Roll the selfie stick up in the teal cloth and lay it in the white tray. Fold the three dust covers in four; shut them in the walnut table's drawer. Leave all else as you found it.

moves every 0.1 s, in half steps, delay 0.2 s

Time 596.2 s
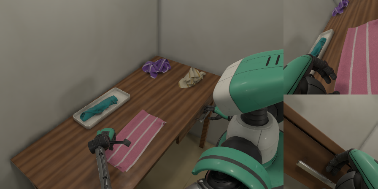C537 R597747514442569543445428542034t515522625i524571625m506572625r490540567l479539560e654651486 L460702420499598518502518402022t515472624i524434625m506434626r490460566l479461560e488657309

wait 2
R497502501
R496504503
R495506504
R494508503
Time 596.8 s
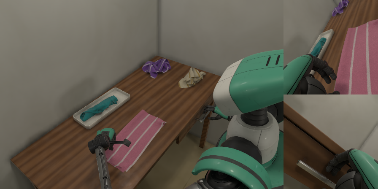C537 R596748514443569543444428542034t515522625i524571625m506572625r490540567l479539560e654651486 L460702420499598518502518402022t515472624i524434625m506434626r490460566l479461560e488657309

R494508503
R493506505
R495504504
R497502501
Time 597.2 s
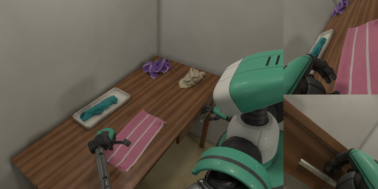C537 R595749515443569543445428542034t515522625i524571625m506572625r490540567l479539560e654653486 L460703420499598518502518402022t515472624i524434625m506434626r490460566l479461560e488657309

R499502502
hold
hold
hold
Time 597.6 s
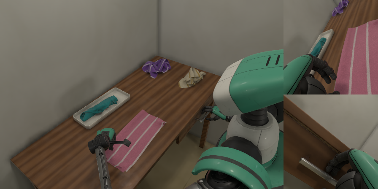C537 R594750516443569543445428542034t515522625i524571625m506572625r490540567l479539560e654654486 L460703420499598518502518402022t515472624i524434625m506434626r490460566l479461560e488657309

Rt500506500i500495500m500495500
hold
Rt500506500i500494500m500495500
Rt500505500i500494500m500495500
Rt500505500i500495500m500495500
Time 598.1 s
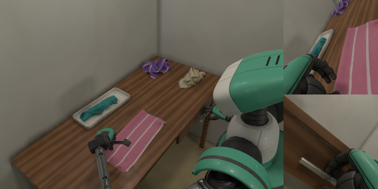C537 R594750516443569543445428542025t515527625i524567626m506567625r490540567l479539560e654654486 L460703420499598518502518402022t515472624i524434625m506434626r490460566l479461560e488657309

Rt500505500i500494500m500495500
Rt500505500i500494500m500495500
Rt500505500i500494500m500495500
Rt499505500i500494500m500495500
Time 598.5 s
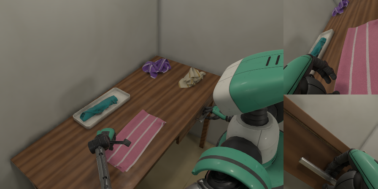C537 R594750516443569543445428542013t515533625i524560626m506561625r490540567l479539560e654654486 L460703420499598518502518402022t515472624i524434625m506434626r490460566l479461560e488657309

Rt499506500i500494500m500495500
Rt500501499i500499499m500495500
Rm500495500
Rt501512496i498491497m500497498r500500499
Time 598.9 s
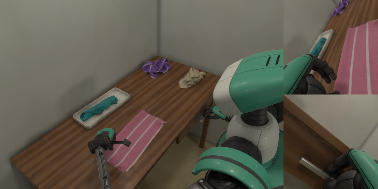C537 R594750516443569543445428542004t515537625i525556627m506554625r490540567l479539560e654654486 L460703420499598518502518402022t515472624i524434625m506434626r490460566l479461560e488657309

R501498498t502527490i497484495m499491494r500500497l500500498
Rt505539480i495478491m499485490
Rt506541477i493477489m499484489r500500497l500500497
Rr500500497
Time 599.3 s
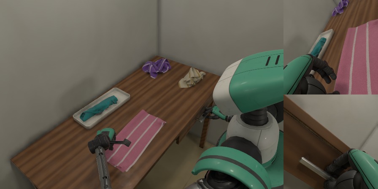C537 R594750516443570543444428542000t515539624i525555626m506552624r490540565l479539558e654654486 L460703420499598517502517402022t515472624i524434625m506434626r490460566l479461560e488657309

Rr500500497l501501498
Rr500500497l501501498
hold
Rm500485491r500500497l500500498
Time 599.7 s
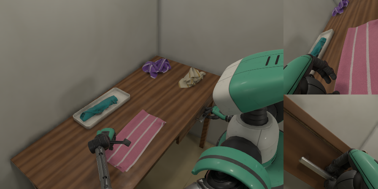C537 R594751516442569543445428542000t515540624i525553626m505551624r490540561l479540556e653655486 L460703420499598517502517402022t515472624i524434625m506434626r490460566l479461560e488657309

hold
Rr500501497l500500498
hold
hold
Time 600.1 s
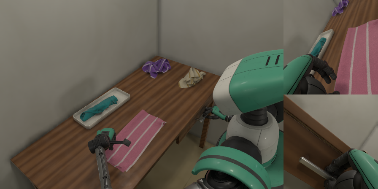C537 R594751516442569543445428542000t515540624i525553626m506551624r491540558l479540553e653655486 L460703420499598517502517402022t515472624i524434625m506434626r490460566l479461560e488657309

Rt505540477r499501499l500501499
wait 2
Rt506540477i493479490m499485490r500502499l500501499
R506494494
R510494490
R514494487
R520494484
R524494481
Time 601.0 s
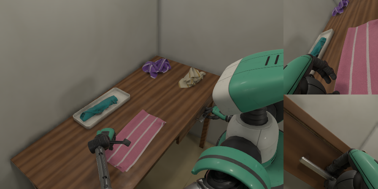C537 R594751516442569543445428542000t515541624i524554626m506552624r490543556l478542551e653655486 L460703420499598517502517402022t515472624i524434625m506434626r490460566l479461560e488657309

R525494480
R529494477
R533494475
R536494472
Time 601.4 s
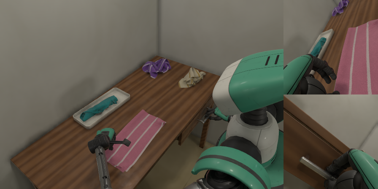C537 R598751514442569543445428542000t515541624i524554626m506552624r490543556l478542551e654654485 L460703420499598517502517402022t515472624i524434625m506434626r490460566l479461560e488657309

R536494472
R536494472
R537494470
R537494470
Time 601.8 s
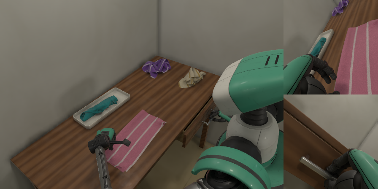C537 R603751509442569544445428542000t515541624i524554626m506552624r490543556l478542551e655654485 L460703420499598517502517402022t515472624i524434625m506434626r490460566l479461560e488657309

R537494470
R537494470
R537494470
R537494470
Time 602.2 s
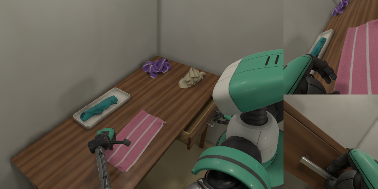C537 R610751505442569544445428542000t515541624i524554626m506552624r490543556l478542551e656654484 L460703420499598517502517402022t515472624i524434625m506434626r490460566l479461560e488657309

R537494470
R537494470
R537494470
R537494470
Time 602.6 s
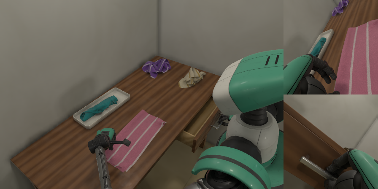C537 R617751500442569544445428542000t515541624i524554626m506552624r490543556l478542551e657655484 L460703420499598517502517402022t515472624i524434625m506434626r490460566l479461560e488657309

R536494472
R533494475
R525494480
R518494485
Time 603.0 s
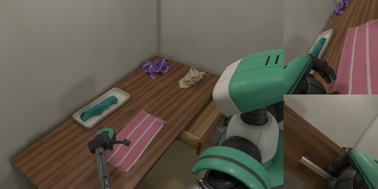C537 R622751495442569544445428542000t515541624i524554626m506552624r490543556l478542551e657656483 L460703420499598517502517402022t515472624i524434625m506434626r490460566l479461560e488657309

hold
R509494492
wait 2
R510494490
R517494486
R521494482
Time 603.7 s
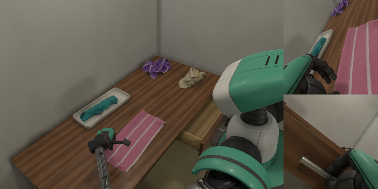C537 R623751495442569544445428542000t515541624i524554626m506552624r490543556l478542551e657656482 L460703420499598517502517402022t515472624i524434625m506434626r490460566l479461560e488657309

R526494478
R530494475500498500500
R534494473
R534494473
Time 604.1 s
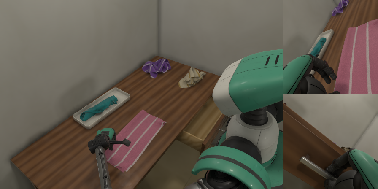C537 R626751493442569544445428542000t515541624i524554626m506552624r490543556l478542551e658657482 L460703420499598517502517402022t515472624i524434625m506434626r490460566l479461560e488657309

R534494473
R534492473
R534492473
R533494475
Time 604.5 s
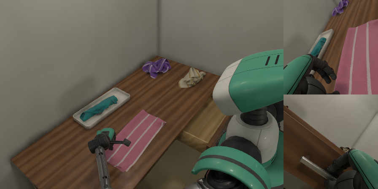C537 R631751489442569544445427541000t515541624i524554626m506552624r490543556l478542551e659659481 L460703420499598517502517402022t515472624i524434625m506434626r490460566l479461560e488657309

R534492473
R531492474
R526492478
R521494482
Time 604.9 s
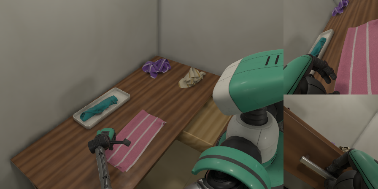C537 R636751485442569543445427541000t515541624i524554626m506552624r490543556l478542551e659661480 L460703420499598517502517402022t515472624i524434625m506434626r490460566l479461560e488657309

R518494485
hold
hold
hold
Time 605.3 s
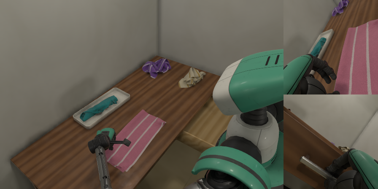C537 R639751483442569544445427541000t515541624i524555626m506552624r490543556l478542551e660662479 L460703420499598517502517402022t515472624i524434625m506434626r490460566l479461560e488657309

R510492490
R513492489
R517494486
R518494485
R519492483
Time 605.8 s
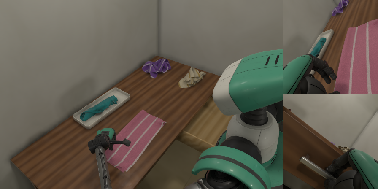C537 R640751482442569543445427541000t515541624i524555626m506552624r490543556l478542551e660662478 L460703420499598517502517402022t515472624i524434625m506434626r490460566l479461560e488657309

R518492485
R518492485
R518492485
R518492485
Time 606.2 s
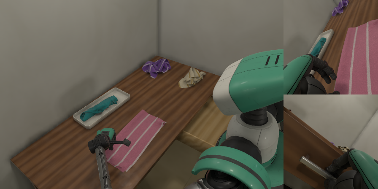C537 R642751481442569543445427541000t515541624i524555626m506552624r490543556l478542551e660663478 L460703420499598517502517402022t515472624i524434625m506434626r490460566l479461560e488657309

R518492485
R519492483
R519492483
R518492485
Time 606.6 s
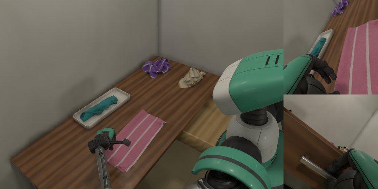C537 R644751480442569544445427541000t515541624i524555626m506552624r490543556l478542551e661664477 L460703420499598517502517402022t515472624i524434625m506434626r490460566l479461560e488657309

R518492485
R518492485
R518492485
R519492483
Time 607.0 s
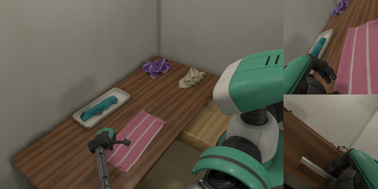C537 R646751478442569544445427541000t515541624i524554626m506552624r490543556l478542551e661665476 L460703420499598517502517402022t515472624i524434625m506434626r490460566l479461560e488657309

R519492483
R519492483
R518492485
R518492485
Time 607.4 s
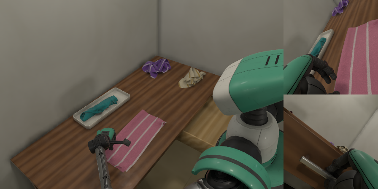C537 R648751476442569544445427541000t515541624i524554626m506552624r490543556l478542551e662666475 L460703420499598517502517402022t515472624i524434625m506434626r490460566l479461560e488657309

R518492485
R519492483
R519492483
R519492483
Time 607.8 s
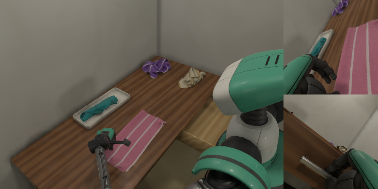C537 R650751475442569544445427541000t515541624i524555626m506552624r490543556l478542551e662666474 L460703420499598517502517402022t515472624i524434625m506434626r490460566l479461560e488657309

R518492485
R518492485
R518492485
R518492485
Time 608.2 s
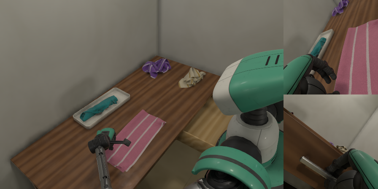C537 R652751473442569544445427541000t515541624i524555626m506552624r490543556l478542551e664666472 L460703420499598517502517402022t515472624i524434625m506434626r490460566l479461560e488657309

R518492485
R519492483
R519492483
R517492482
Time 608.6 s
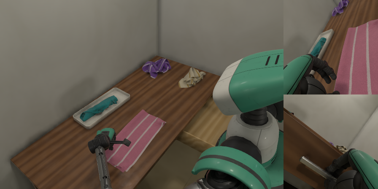C537 R654751472442569544445427541000t515541624i524555626m506552624r490543556l478542551e666667471 L460703420499598517502517402022t515472624i524434625m506434626r490460566l479461560e488657309

R516492484
R513492485
hold
R509492489
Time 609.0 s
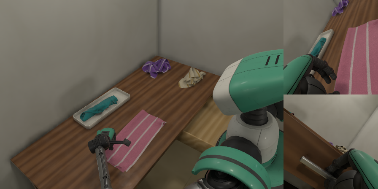C537 R656751470442569544445427541000t515541624i524554626m506552624r490543556l478542551e667667469 L460703420499598517502517402022t515472624i524434625m506434626r490460566l479461560e488657309

R509492489
hold
hold
R501498498500500500500
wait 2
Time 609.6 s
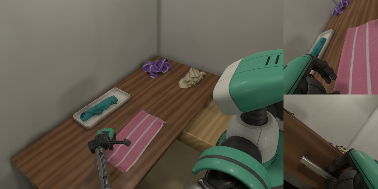C537 R656751470442569544445427541000t515541624i524554626m506552624r490543556l478542551e668667468 L460703420499598517502517402022t515472624i524434625m506434626r490460566l479461560e488657309

hold
R500500500500500500500
hold
hold
hold
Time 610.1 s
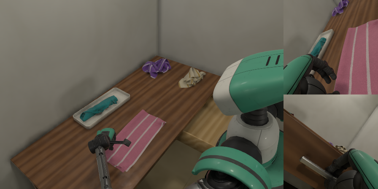C537 R656751470441568544446427541000t515542624i524554626m506551623r490543556l478542551e668667468 L460703420499598517502518402022t515472624i524434625m506434626r490460566l479461560e488657309

R501496498t504529485i496483493m499490494
Rt501510496i499494498m500497498
Rt500499500i499501500m500501500
Rt499498500m500502500
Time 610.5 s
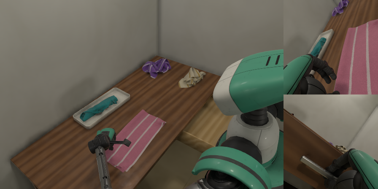C537 R656752471441568544446427541000t516543623i525554626m506549623r490543556l478542551e668667468 L460703420499598517502517402022t515472624i524434625m506434626r490460566l479461560e488657309

Rt499498500i499502500m500503500
Rt500499500i500502500m500503500
Rt500495500i500506500m500506501r500499501l500499501
Rt500487500i500511499m500514501r500499502
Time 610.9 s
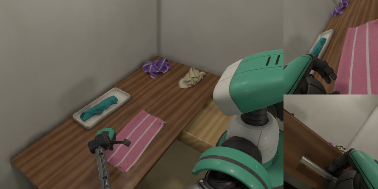C537 R656751470441568544446427541000t515539624i524556626m506552623r490543556l478542551e668667468 L460703420499598518502518402022t515472624i524434625m506434626r490460566l479461560e488657309

Rt500481500i500514499m500519501r500498506l501498505
Rt500487500m500514501r500499504l500499503
Rl501499506
Rr500498503
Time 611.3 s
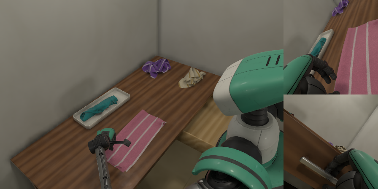C537 R656751470441568544446427541030t515524624i524569625m506569624r490541560l478540554e668667468 L460703420499598518502518402022t515472624i524434625m506434626r490460566l479461560e488657309

Rr500498503l501499504
R500500500r500499503
Rr500500502
hold
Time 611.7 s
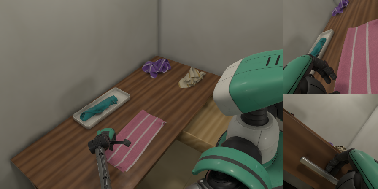C537 R656751470441568544446427541037t515521624i524572625m506573625r490539563l479539558e668667468 L460703420499598518502518402022t515472624i524434625m506434626r490460566l479461560e488657309

Rr500501501
Rr500501501
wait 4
R509490492499500497500t500496500i500505500m500504500 L500500504t500506500i500495500m500494500
R518482485497500494500e508480502 L501500507498502499500t500511500i500489500m500489500
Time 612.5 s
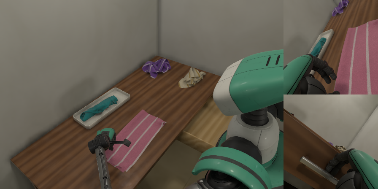C537 R656751470441568544446427541037t515521624i524572625m506573625r490540566l479539559e668667468 L460703420499598518502518402022t515472624i524434625m506434626r490460566l479461560e488657309

R520476486495500493500 L501502510498504499500
R516474488493502492500 L502502513499506502500
R513470493493506487500 L503504515499506502500t500503500
R511464501495510484500 L503502520498506499500
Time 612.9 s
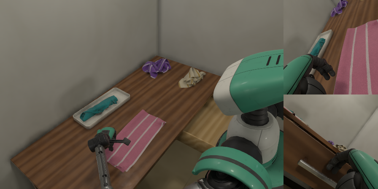C537 R660747467446573542442431544045t515517624i524577625m506576625r490540566l479539559e669662470 L460703422500599517500517401043t515482624i524424625m506424626r490460566l479461560e487658312

R507456508497512480500 L503504523498508499500
R503452515498514476500 L504504525497508501500
R496450523499516474500 L503504527497508501500
R491448532499518474500 L502504529499510502500
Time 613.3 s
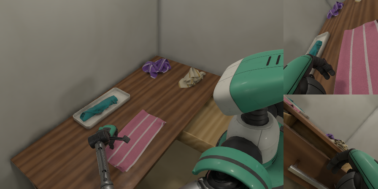C537 R662739468459580543437441551045t515517624i524577625m506576625r490540566l479539559e666654476 L461704426501599515495515401045t515483624i524423625m506424626r490460566l479461560e486659316

R487448543500516472500 L502506529499510502500
R479450554502514471500 L504506530497510501500
R471450564501512473500 L506506531497510501500
R466452568500510475500 L506506531497510501500
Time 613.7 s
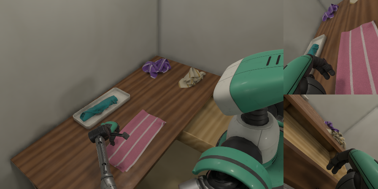C537 R660727478485588546433457560045t515517624i524577625m506576625r490540566l479539559e653636488 L462705433501599513487514402045t515483624i524423625m506424626r490460566l479461560e485660325

R456458562498506478500 L503506531497510501500
R444466555498502483500e414426509 L504506530497510501500
R430476550497498489500e419434501 L504506530497510501500
R421484543494494494500e426440493 L504506530497512501500
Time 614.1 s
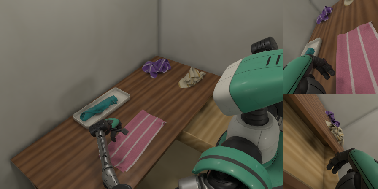C537 R653719490501589545430469564045t515517624i524577625m506576625r490540566l479539559e640621492 L463707439502599511480512403045t515483624i524423625m506424626r490460566l479461560e485661332

R416486540492492498500e436438483 L506504531497512501500
R414488539491490500500e462430469 L506504531497510501500
R412488538493490501500e494424458 L506506531500510500500
R414488539493490501500e516428452 L507506529499510502500
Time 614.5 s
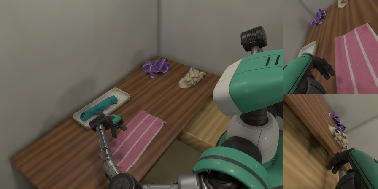C537 R636716499504591541426475562045t515517624i524577625m506576625r490540566l479539559e623607490 L464708446503600509471509405045t515483624i524423625m506424626r490460566l479461560e485661341

R414488539491490500500e528438449 L508508527497510501500
R414488539492490498500e540452454 L508508527497510501500
R414486534492490498500e549468461 L506508526497508501500
R414486527491488500500e554482469 L506508526497508501500
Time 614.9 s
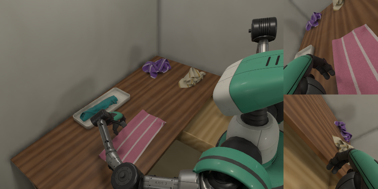C537 R616714508501594535421479558045t515517624i524577625m506576625r490540566l479539559e625592480 L466710452503600507464508407045t515483624i524423625m506424626r490460566l479461560e487661350

R413484513490486501500e559494473 L510510524497508501500
R413480499489484503500e560504479 L511512522498508503500
R413476488490480506500e559512485 L508508518498506503500
R412474480490478506500e554522494 L508508514499506502500
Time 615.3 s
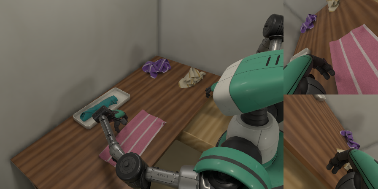C537 R597711512499596528416484551045t515517624i524577625m506576625r490540566l479539559e636588473 L467712457503600505458506409045t515483624i524423625m506424626r490460566l479461560e490660359

R412476478488478505500e540526502 L509508512498506499500
R409474479488478505500e516522512 L508506511
R411476479490480506500 L504506509499502502500
R414476481490480506500 L502504505499502502500
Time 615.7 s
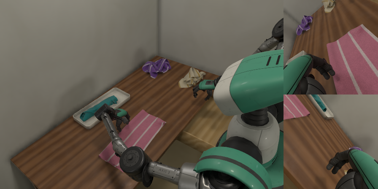C537 R578705508491598520409484538045t515517624i524577625m506576625r490540566l479539559e646591471 L469714460503600504454504411045t515483624i524423625m506424626r490460566l479461560e493659365

R426480481490482506500 L503502504
R439482486493486505500 L503500502500502500500
R462488490496490503500 L502500501
R481494496
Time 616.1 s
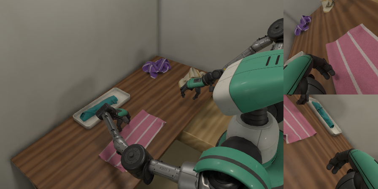C537 R560701504486598511405484526045t515517624i524577625m506576625r490540566l479539559e645595476 L470715461502600503453504412045t515483624i524423625m506424626r490460566l479461560e494659367

R494498499499498502500
R498498499499500502500
hold
hold
